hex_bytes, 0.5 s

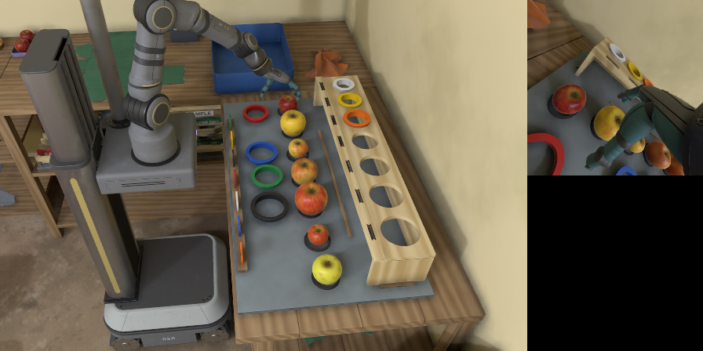R 53 902 1284, 2 100 -1, 99 -2 -10, 81, tips 13 -19 98, 17 97 101, 3 99 100. Base. Camera 1028, 0 70 71, 100 0 0

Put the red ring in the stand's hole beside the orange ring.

94F522AC87F780D645000800800800800800800800800800800800800
